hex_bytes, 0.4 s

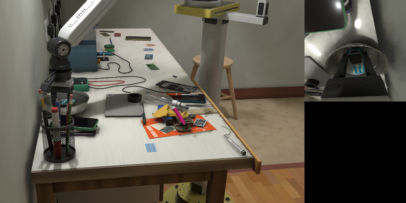R -270 492 1138, 0 100 0, -99 0 11, 38. Camera 520, 1 38 92, 100 -3 0

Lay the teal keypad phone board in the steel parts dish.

8027FF8068008008004CF
